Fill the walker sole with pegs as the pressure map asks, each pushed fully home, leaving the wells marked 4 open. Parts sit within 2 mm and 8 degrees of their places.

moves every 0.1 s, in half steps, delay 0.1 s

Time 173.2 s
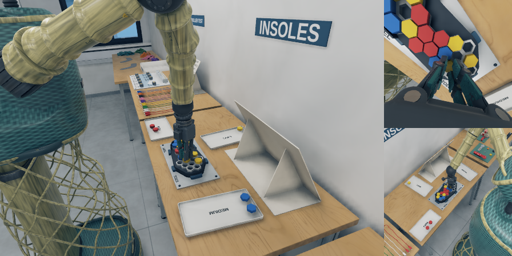C528 R492640458500600500574500433012e489487384

hold
R500506500
R498510501
R498512501
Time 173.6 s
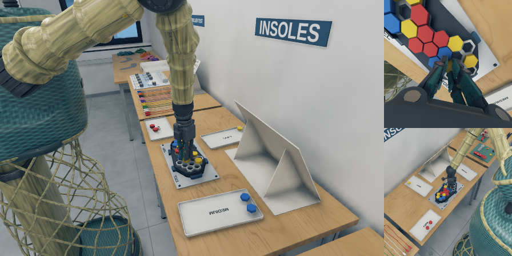C528 R492640458500600500574500433013e489487384

R500510500
R500506500
hold
hold
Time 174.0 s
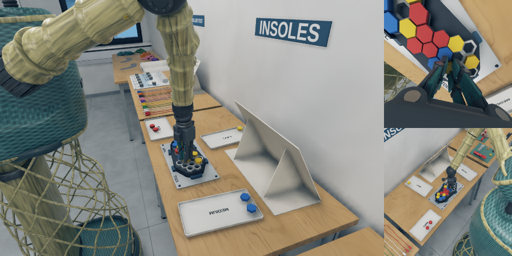C528 R492641458501600501574500433012e490488385

R501494502
R504482507498500501500
R519472533498496501500
R538470561500494500535e507492536
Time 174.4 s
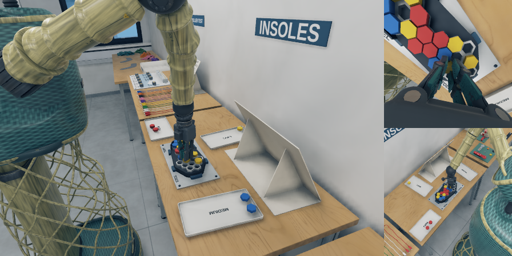C528 R493640458500600500575500433013e489487385

R552480581500488500500e516506549
R557490589500484500500e521516560
R559496593500482500500e523522567
R561498592500482500500e523528567
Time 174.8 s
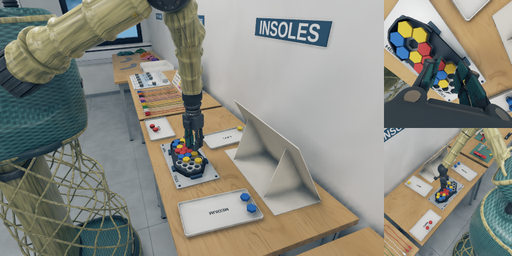C528 R503635474500600500580500440048e492487396

R558500591500482500500e522532562
R558500591502482499500e519534562
R562502589502484499500e518536563
R566500588502484499500e516538559
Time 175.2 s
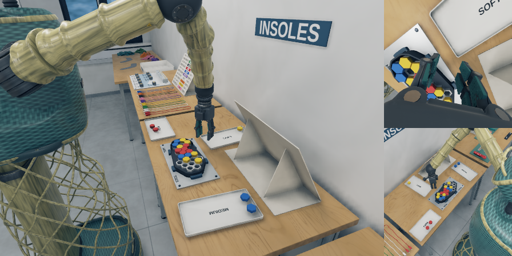C528 R516635495499600499587500452048e497494410

R570500583502482499500e514542558
R575500580502482499500e513546559
R580500574501486497500e512548557
R586502568501490497500
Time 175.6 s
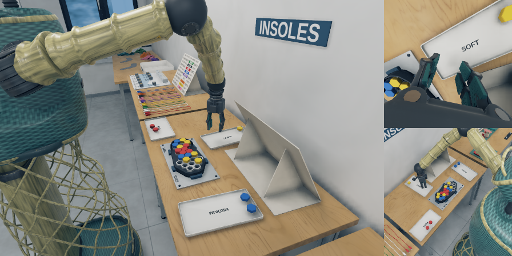C528 R531635513499600500593501463048e500504424

R590502560502494499500
R594504555502496499500e503556555
R593510553e502566561
R587520548e498566569
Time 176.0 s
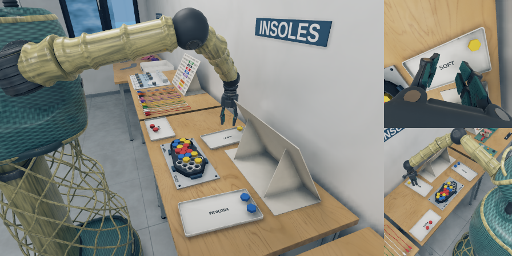C528 R551635527499600500595501469048e502516437

R568530537e496562558
R544540523e494556542
R523536509e497538524
R507526500e498518508
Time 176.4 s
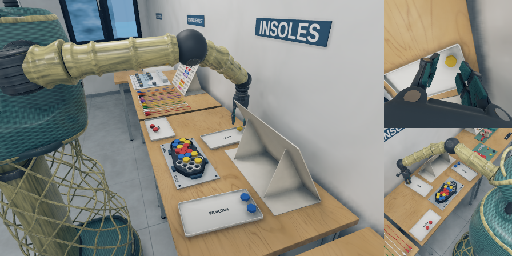C528 R566642536498600500595502469048e501531450

R502512496e501506497
hold
hold
hold
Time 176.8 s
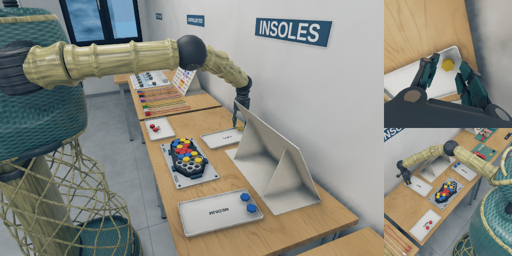C528 R567645536499600500595501469048e501534451

hold
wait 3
R499498498
hold
R500500500
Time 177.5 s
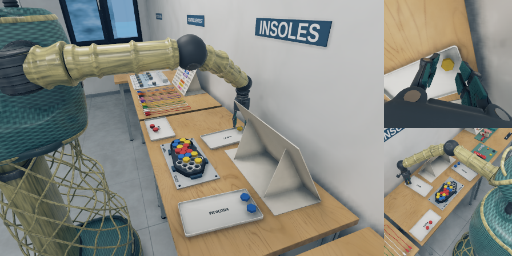C528 R567645536500600500595500469048e501533450

hold
R498500501500500500492
R498506501
R498512501
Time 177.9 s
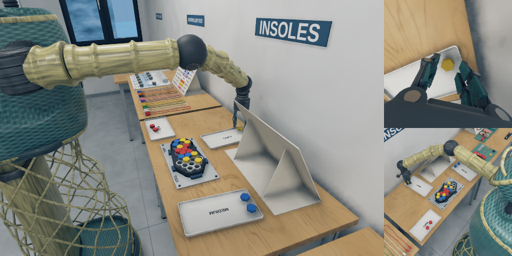C528 R567645536500600500595500469040e501533450

R498514501
R501512502
R500508500
hold
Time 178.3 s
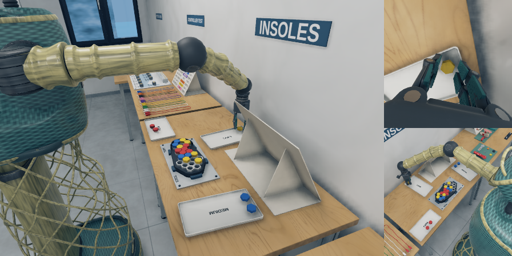C528 R567649536500600500595500469040e501535451

R498500501
R500500500500500500478
R500500500
hold
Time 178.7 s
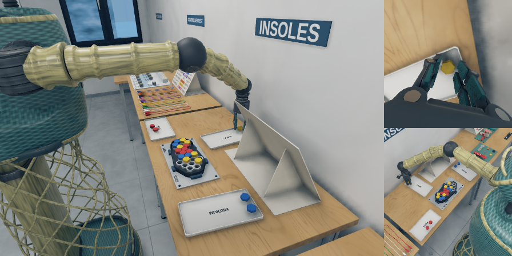C528 R567649536500600500595500469030e501536452

hold
hold
hold
R498488501
R498472501
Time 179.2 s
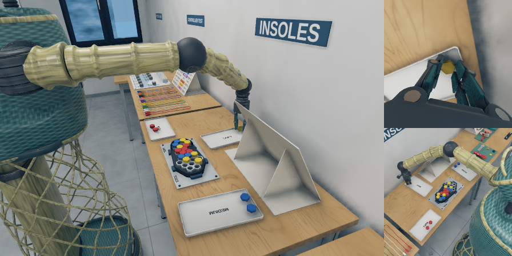C528 R567649536500600500595500469028e501536452

R493446497
R480430492
R453436481e504430452
R427454470e503430440
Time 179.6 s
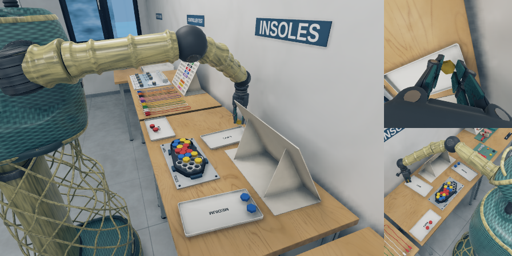C528 R563637535500600500595500469028e501526448

R415476458498502501500e499434438
R412492448498506501500e498442439
R416500438499510503500e496448436
R425500427499512503500e494454434
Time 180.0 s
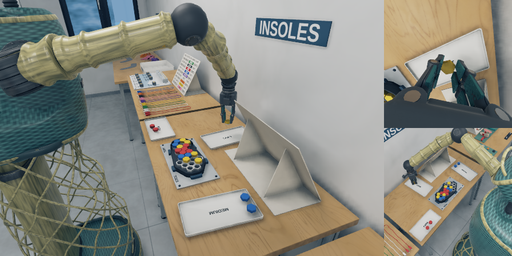C528 R545632525501600500594499466028e502511435

R432500420499512503500e492458431
R438500414499514503500e489458430
R443500411498514501500e488460431
R445500410498514501500e486464432
